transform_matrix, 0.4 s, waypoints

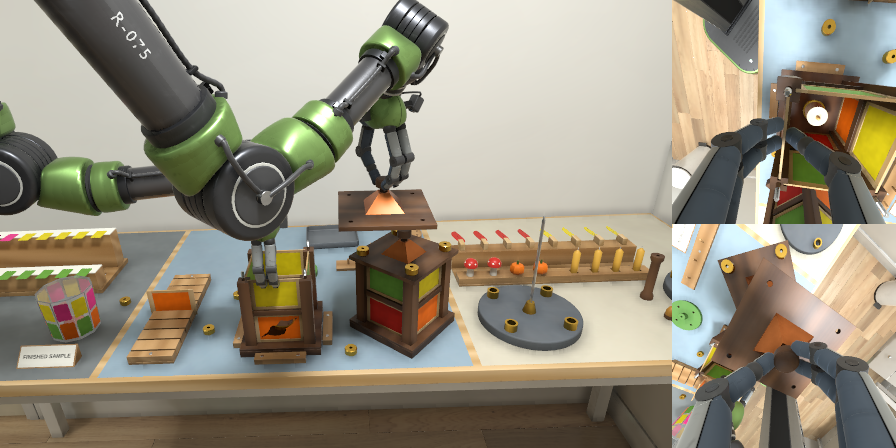R 585 -207 359, -1 -5 -100, -20 -98 6, 16, tips 0 -17 144, 12 16 146, -12 17 146. L 454 -41 167, -6 -5 -100, 76 64 -8, 0, tips 0 10 146, 12 -8 147, -12 -8 147. Base. Camera -35 -636 624, 69 59 -42, 64 -77 -4
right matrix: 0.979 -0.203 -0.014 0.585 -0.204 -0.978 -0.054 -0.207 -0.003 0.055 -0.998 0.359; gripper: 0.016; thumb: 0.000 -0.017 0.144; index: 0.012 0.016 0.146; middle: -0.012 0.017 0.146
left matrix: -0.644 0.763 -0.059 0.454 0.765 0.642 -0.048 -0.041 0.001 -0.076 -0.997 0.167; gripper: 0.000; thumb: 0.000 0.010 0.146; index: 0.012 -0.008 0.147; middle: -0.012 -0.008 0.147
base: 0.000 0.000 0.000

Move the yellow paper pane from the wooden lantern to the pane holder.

right matrix: 0.979 -0.203 -0.014 0.585 -0.204 -0.978 -0.054 -0.207 -0.003 0.056 -0.998 0.360; gripper: 0.001; thumb: 0.000 0.006 0.133; index: 0.012 -0.004 0.138; middle: -0.012 -0.004 0.137
left matrix: -0.644 0.762 -0.059 0.455 0.765 0.643 -0.048 -0.041 0.001 -0.076 -0.997 0.198; thumb: 0.000 -0.001 0.140; index: 0.012 -0.001 0.143; middle: -0.012 0.002 0.144
